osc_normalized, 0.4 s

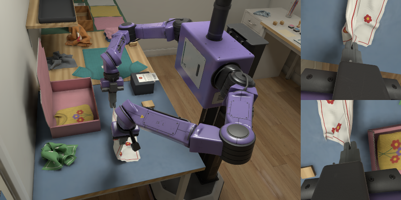R 477 -25 134, 5 30 -95, 100 -2 5, 2. L 483 190 134, 4 -30 -95, -100 3 -5, 2. Base. Camera 631 825 896, -28 -71 -64, -95 31 7

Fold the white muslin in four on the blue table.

[0.139, -0.006, 0.030, -0.005, -0.032, 0.001, 0.94, 0.177, 0.028, 0.012, -0.002, -0.026, -0.001, 0.94, 0.000, 0.000, 0.000]
